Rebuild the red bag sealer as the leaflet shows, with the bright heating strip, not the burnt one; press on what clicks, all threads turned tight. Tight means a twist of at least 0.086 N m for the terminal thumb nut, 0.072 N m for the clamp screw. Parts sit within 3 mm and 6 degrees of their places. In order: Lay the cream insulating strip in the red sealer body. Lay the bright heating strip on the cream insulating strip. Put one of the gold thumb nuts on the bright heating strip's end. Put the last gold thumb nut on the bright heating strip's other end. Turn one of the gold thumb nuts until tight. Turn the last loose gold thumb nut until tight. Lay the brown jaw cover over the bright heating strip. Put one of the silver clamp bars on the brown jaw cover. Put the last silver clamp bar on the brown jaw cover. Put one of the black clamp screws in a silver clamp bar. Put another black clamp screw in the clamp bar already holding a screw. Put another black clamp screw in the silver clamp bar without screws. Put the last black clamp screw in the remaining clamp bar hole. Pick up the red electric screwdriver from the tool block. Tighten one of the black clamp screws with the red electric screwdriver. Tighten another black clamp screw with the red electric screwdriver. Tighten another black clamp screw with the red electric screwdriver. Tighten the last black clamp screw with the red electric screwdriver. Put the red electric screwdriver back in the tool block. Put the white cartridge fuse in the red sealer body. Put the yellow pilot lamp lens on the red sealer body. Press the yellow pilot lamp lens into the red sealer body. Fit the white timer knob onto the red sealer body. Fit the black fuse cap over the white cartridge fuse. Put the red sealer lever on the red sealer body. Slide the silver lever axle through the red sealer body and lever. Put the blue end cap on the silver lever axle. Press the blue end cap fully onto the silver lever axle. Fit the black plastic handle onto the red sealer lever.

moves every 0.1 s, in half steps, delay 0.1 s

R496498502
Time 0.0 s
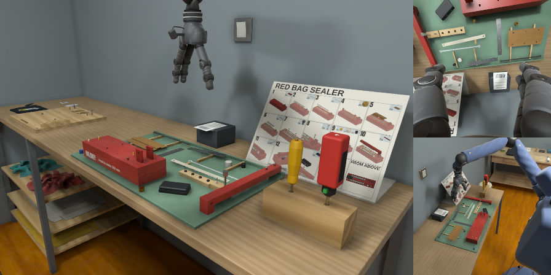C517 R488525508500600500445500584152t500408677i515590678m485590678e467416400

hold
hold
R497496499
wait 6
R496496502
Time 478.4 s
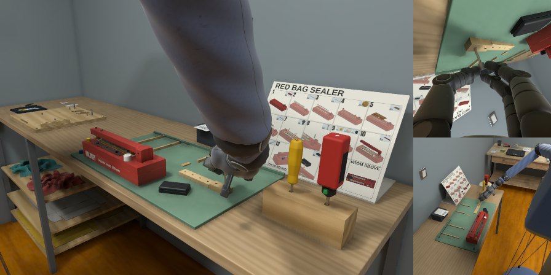C517 R512574443493550586409461515003t500485676i515514678m485508677e478451298

R496478500
R496478502
R495478502496498500500
R474482505478492490500e502478495
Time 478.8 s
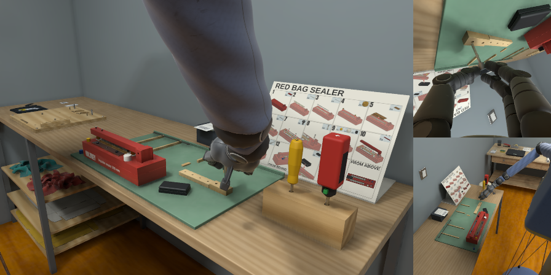C517 R512570443493551586409462516003t500485676i515514678m485508677e478449297

R447486509457486478500e511464506
R430488510444478473500e526456528
R426488511439472471500e543456562
R424488512437466472500e557456593
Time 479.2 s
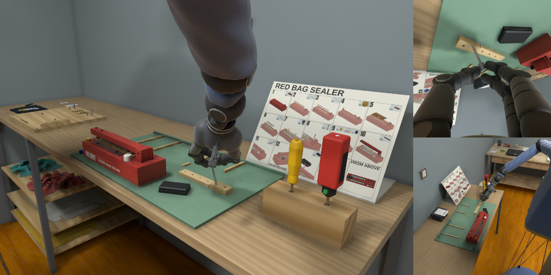C517 R499569444495579561402485511003t500486676i515514678m485508677e482440302

R425490510438460475500
R425490510439454477500e561488639
R423492509441446481500e551524646
R416490509446438483500e541540648
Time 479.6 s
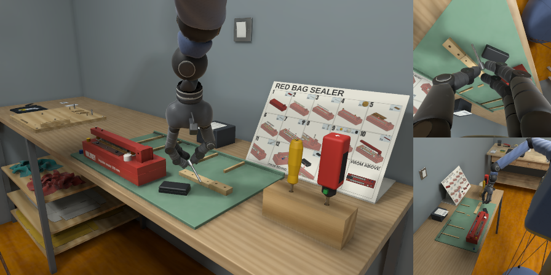C517 R483568444498597522402502480003t500485676i515514678m485508677e493438327

R415490510459428488500
R415492510474420492500
R415494506492418493500
R415494501510420493500
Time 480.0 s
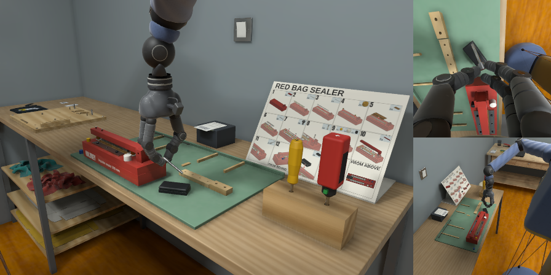C517 R465567445501600504428503430003t500485676i515514678m485508677e498441347

R416494498526426490500
R420494499536434488500e474522398
R431496498538448487500e465526384
R441498500537458485500e457532377
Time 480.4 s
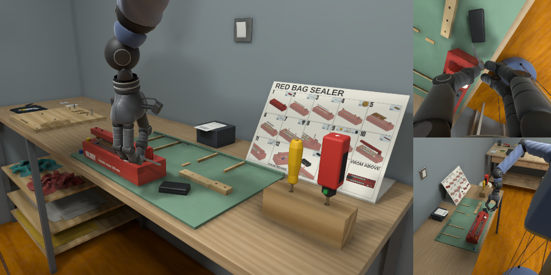C517 R449566446503596527471526408003t500486676i515514678m485508677e494445332

R445498501537462485500
R448498502536468484500
R452500500536474482500
R456502500536476482500
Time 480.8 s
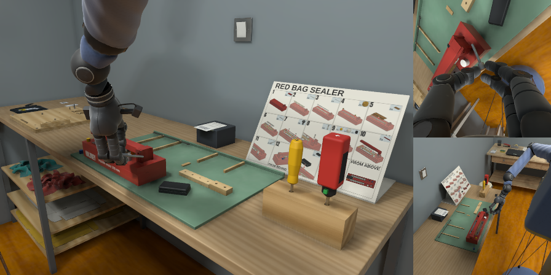C517 R438566446504587550499550413003t500486676i515514678m485508677e484454310

R465508500532480483500
R483520506527486486500
R495524509519492489500
R500516504511496495500
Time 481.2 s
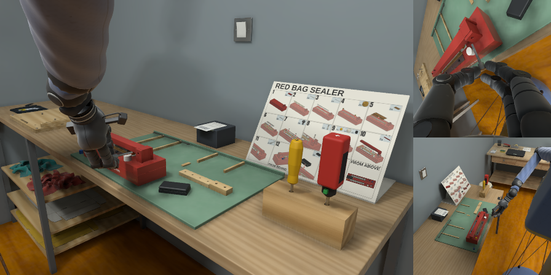C517 R434570448506576565515563424003t500486676i515514678m485508677e475462299

hold
hold
Rt500502500i500494498
hold
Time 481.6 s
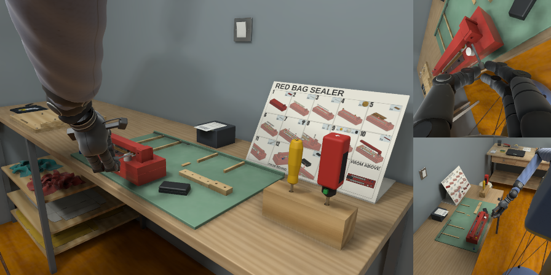C517 R434570448506575566516565425003t500485676i515514678m485508677e474462298

R498498501502500499500
hold
Rt500504498m500499499
hold
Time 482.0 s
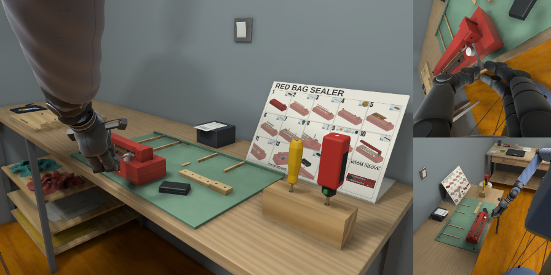C517 R434570448506574567516565426003t500485677i515514678m485507677e474462298

hold
hold
hold
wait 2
R502504504499504498500
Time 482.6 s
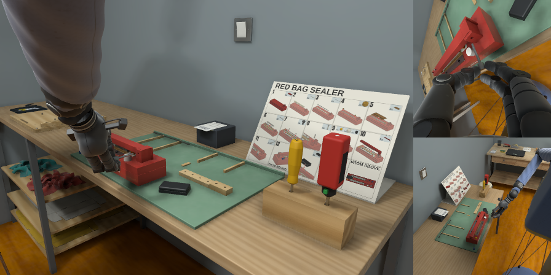C517 R434570448506574567516565426002t500485676i515514678m485506676e474462298

R508508507501506497500
R508504507
R505500506
Re503494503
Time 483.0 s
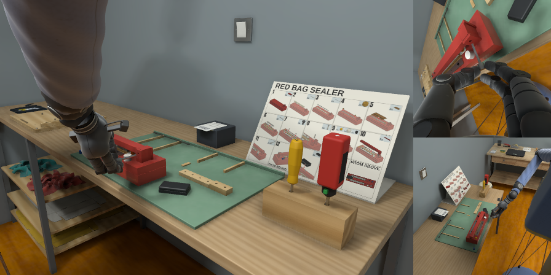C517 R436572449508574567515565426002t500485676i515514678m485506676e474464299

hold
hold
hold
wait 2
R493496499
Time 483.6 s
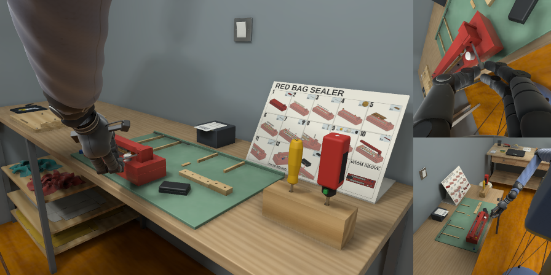C517 R436572449509574567515565426002t500485676i515514678m485506676e475463299

R492494497500502500500
R496496500
R502496504
R502498504
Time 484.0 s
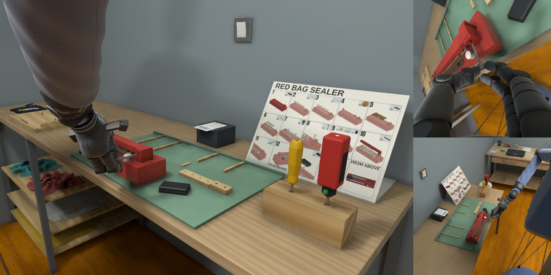C517 R436572449509574567514565426002t500485676i515514678m485506676e475464299

R499498503
hold
hold
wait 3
R499498503
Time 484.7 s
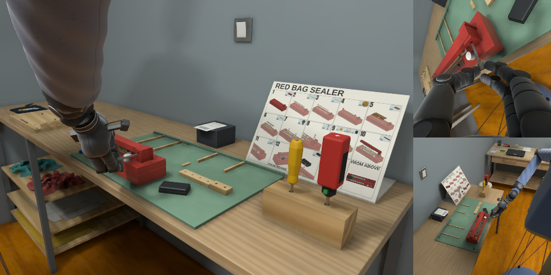C517 R436572449509574567514565426002t500485676i515514678m485506676e475464299

R502498504501498497500
R502498504
R502498504
R500498504
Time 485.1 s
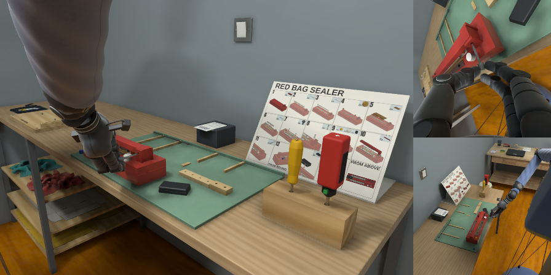C517 R437572450509574567515566426002t500485676i515514678m485506676e475464300

R500496504
R500496504
R499498503
hold
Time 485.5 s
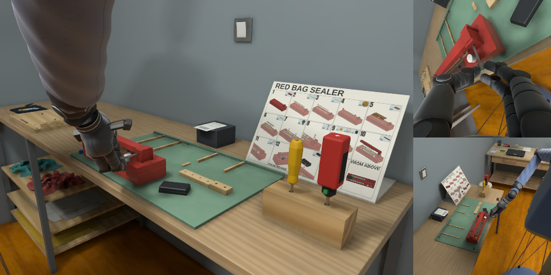C517 R437572451509573567515566426002t500485676i515514678m485506676e475464300

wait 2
R499498503
R502498505
R503498507
R502498505
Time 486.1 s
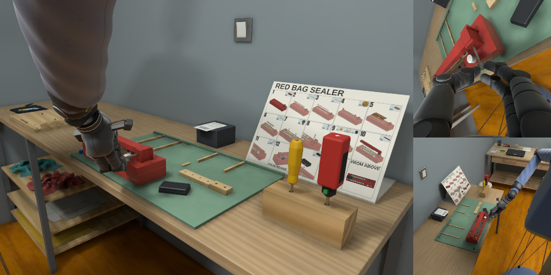C517 R438572451509573567515566426002t500485676i515514678m485506676e475464301

hold
hold
hold
R502498505
R509496511
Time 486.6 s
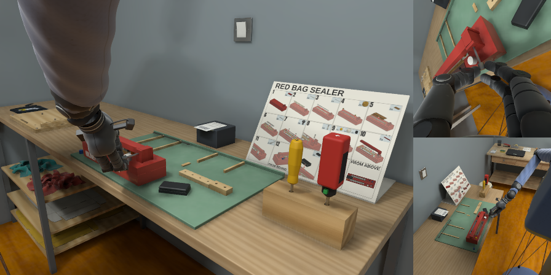C517 R439572452509573567515566426002t500485676i515514678m485506676e476464301

R513496514
R513498514
R511498515
R511496515
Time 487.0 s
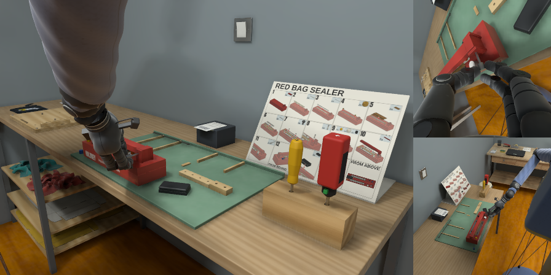C517 R442572455509573567515566426002t500485676i515514678m485506676e477464304

R508496512
R503498507
hold
hold
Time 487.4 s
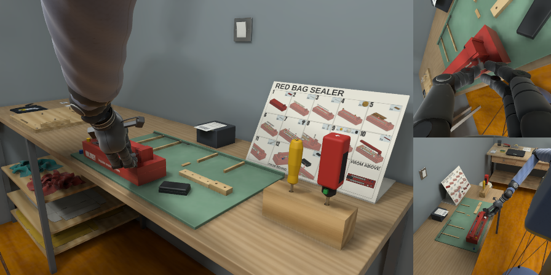C517 R444572457509574567515566426002t500485676i515514678m485506676e478464305

hold
R502496505
R507496510e507490506
R507498510
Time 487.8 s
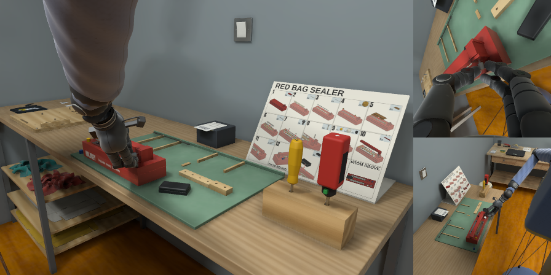C517 R445571458509573567515566426002t500485676i515514678m485506676e479463306

R503498507
hold
hold
hold
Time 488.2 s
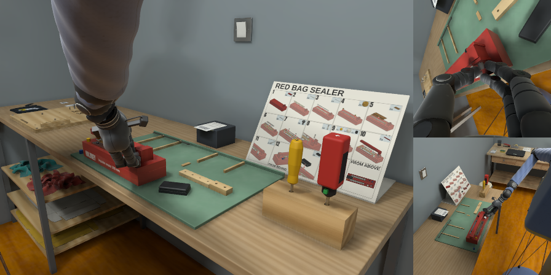C517 R445571459509574567515566426002t500485676i515514678m485506676e479463307

hold
Rt500502499i500495498
Rt500501500i500498499
Rt500499500i500501500m500501500
Rt500498500i500502500m500503500
Rt500496500i500503500m500504500
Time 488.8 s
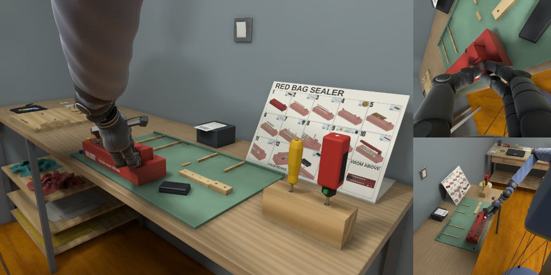C517 R445571459509573567515566426005t500484676i515515678m485507676e479463307

Rt500496500i500504500m500505500
Rt500496500
Rt500497500i500501500
hold
R492498497
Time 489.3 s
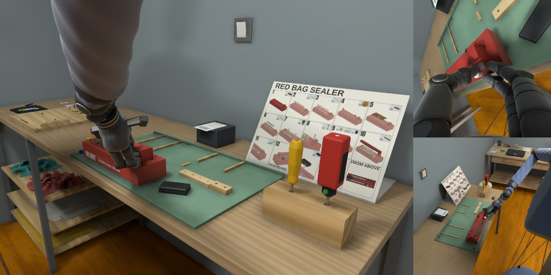C517 R445571459509573567515566426013t500480676i515519678m485512676e479463307

R488498492t500499500
R486496489t500501500m500503501
R486498489t500501500m500505501
Ri500501500m500506501
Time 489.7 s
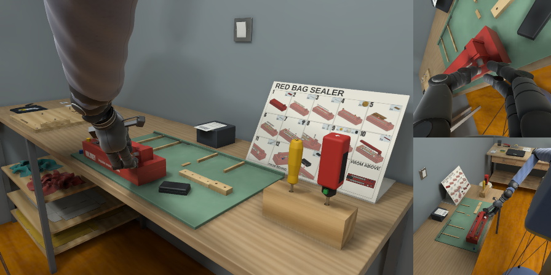C517 R443571456509574567515566426014t500480676i515518678m485514677e478463305

R496498500m500504501
Rm500503501
Rt500504500i500495500m500497501
Ri500495500
Rt500504500i500495500m500496500
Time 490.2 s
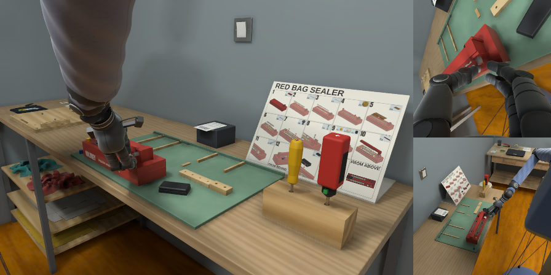C517 R443571456509573567515566426011t500483676i515516678m485516678e478463305

Rt500504500i500495500m500495500
Rt500504500i500495500m500495500
Rt500504500i500495500m500495500
Rt500504500i500495500m500495500
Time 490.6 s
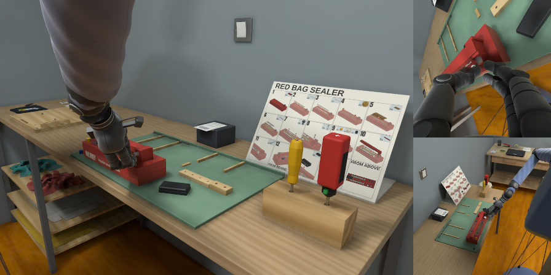C517 R443571456509573567515566426001t500487676i515511678m485511678e478463305

Rt500504500i500496500m500496500
Rt500499500i500499500m500499500
R499498503t500501499i500498499m500498499
Rt500502498i500497498m500498498
R500498504t500504498i500496498m500497498
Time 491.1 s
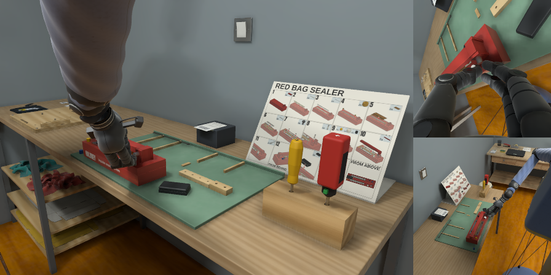C517 R443571456509574567515566426000t500489676i515509678m485507678e478463305

Rt500503499m500498499
R500496504500500500500
hold
R500498504
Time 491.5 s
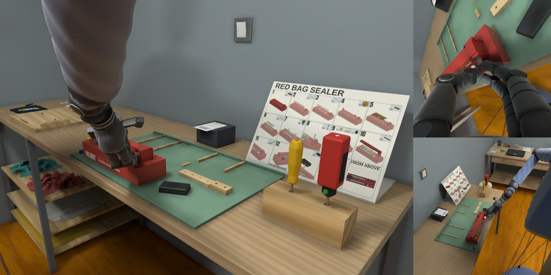C517 R443571457509574567515566426000t500492675i515508678m485506677e478463305

hold
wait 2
R496494500
R491488495
R489468494
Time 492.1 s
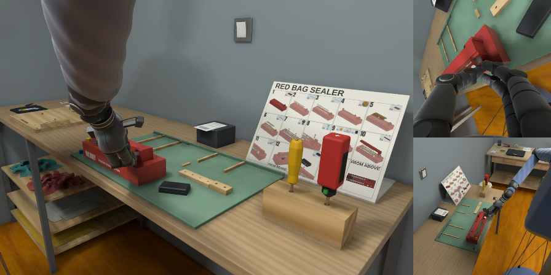C517 R443571456509574567515566426000t500492675i515507677m485506677e478463304

R488454492
R491464495
Rt500499501i500499500m500500501
hold
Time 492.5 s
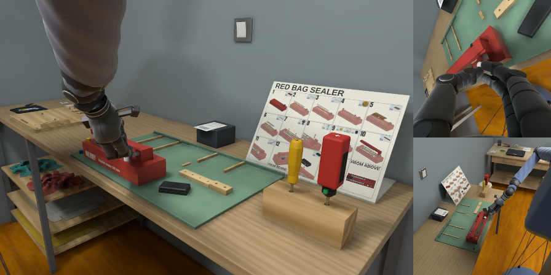C517 R441564455509574567515566426000t500492675i515506677m485506677e478460302

hold
R498474501t500503499i500498499m500498499
R496448500e503468488
R496440500i500498499m500498499e505462487
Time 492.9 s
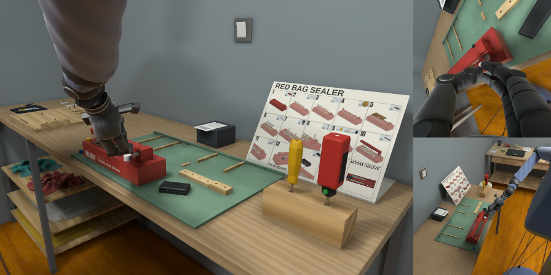C517 R441559455509573567515566426000t500492675i515506677m485506677e478457301

R496442502t500501500i500499500m500499500e504464489
R498442501t500500501
R498446501t500501500
R496464502
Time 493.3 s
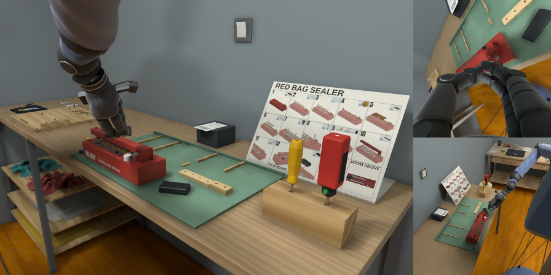C517 R441547455509573567515566426000t500492676i515506678m485506678e479450300

hold
Ri500498500
hold
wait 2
R496498502500502500500i500499499
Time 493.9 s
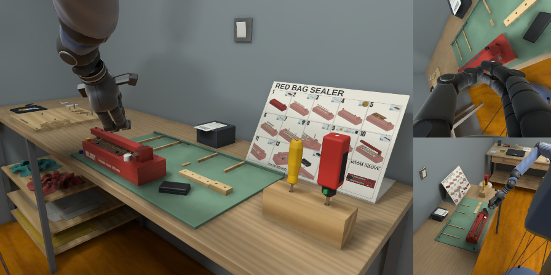C517 R441546455509574567515566426000t500492676i515506678m485506678e479450300

R497498503501504502500
R498498505502506504500
R497498508502506505500
R498498510501508506500
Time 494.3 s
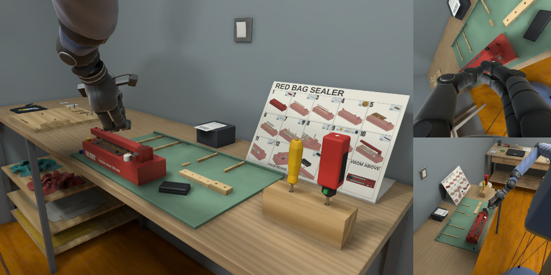C517 R441546456510573568510567426000t500492676i515506678m485506678e479450300

R498496510501510506500
R497496512503512507500
R498498514504516509500e503502507
R498498514502518510500
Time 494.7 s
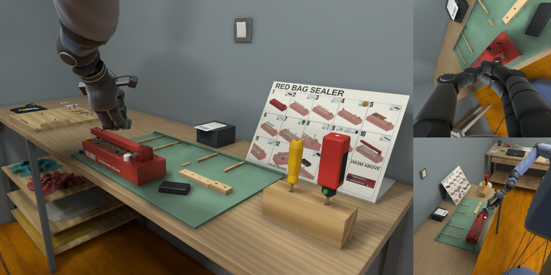C517 R441546459512572568497569427000t500492676i515506678m485506678e481452303

R498498516503518512500
R497498517504518514500
R496496520507520515500
R496496520507522515500e504508514
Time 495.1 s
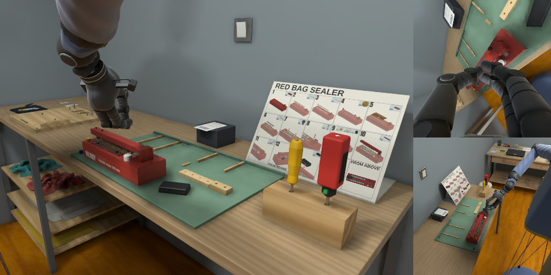C517 R441546462513572568482570431000t500492676i515506678m485506678e482454307

R496498520505524515500
R495498524506526517500
R495498524506528519500
R495496524509528520500e505510520
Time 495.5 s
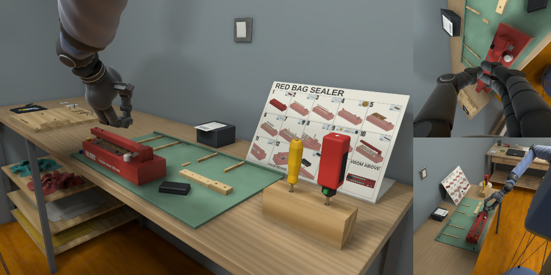C517 R441546467517571569459569440000t500492676i515506678m485506678e484457313

R494496525509530520500e509508520
R494496525510532522500e506512524
R492498526511532524500e504516524
R492498526511532524500e504516524
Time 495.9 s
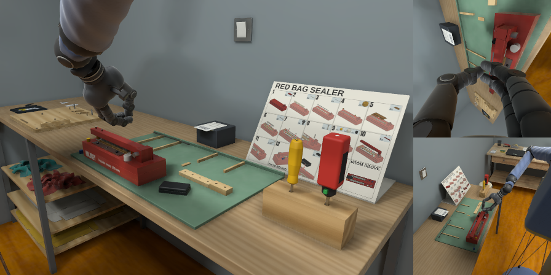C517 R441545472521569569436563457000t500492676i515506678m485506678e486460319

R491496528512534526500e505516526
R491494528512536527500e504518529
R488496527512536527500e504518529
R488496527512536527500e504518529
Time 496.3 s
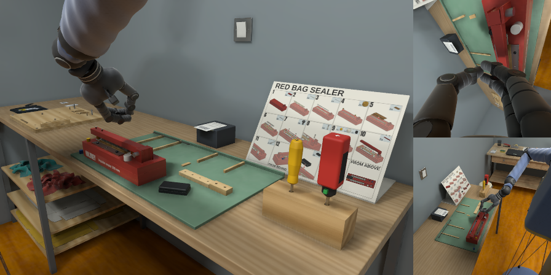C517 R439545478525568569415550482000t500492676i515506678m485506678e487464327

R489494529515538528500e503518531
R488496527516538530500e503518531
R488496527516538530500e502518534
R486496528517540532500e502520534
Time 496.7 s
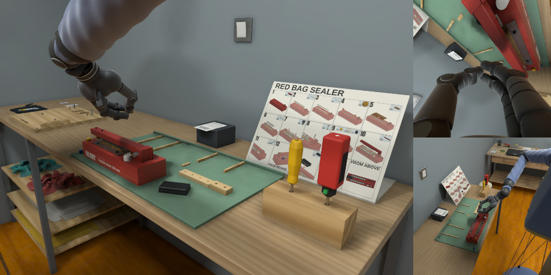C517 R437544484530566569405530512000t500492676i515506678m485506678e489468336

R484496527517540532500e501520537
R483496525517540532500e499520538
R483494525519542533500e499520536
R483494525519542533500e499518538
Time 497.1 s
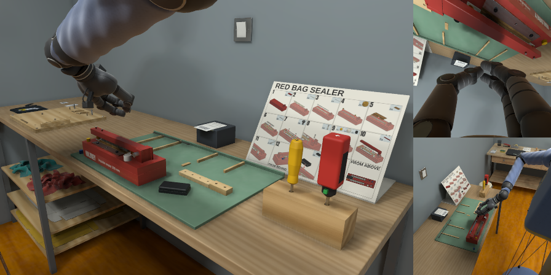C517 R434544490535565568412498547000t500492676i515506678m485506678e489473345

R481496526519542533500e498520540
R480496524519542533500e498520538
R479496522519542533500e498518538
R477496521521542532500e498518538
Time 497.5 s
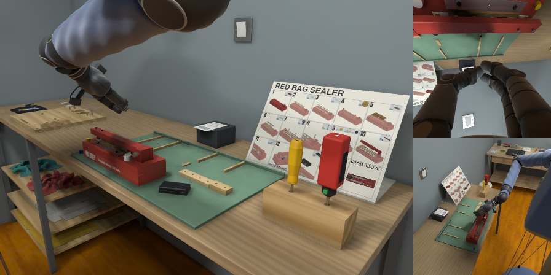C517 R430543495539565566435469569000t500492676i515506678m485506678e488478355

R477496521522542534500e496518539
R476498520522542534500e494518540
R476494520521542532500e493514538
R475496518521542532500e493514538
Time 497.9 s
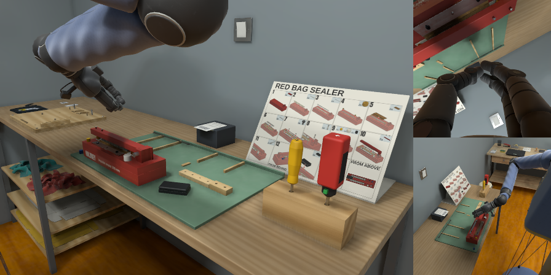C517 R426543498542565563466447577000t500492676i515506678m485506678e487482365

R476494520521542532500e493520538
R472500515521540532500e484530527
R473498512521540532500e488522532
R473494514520540530500e489518538
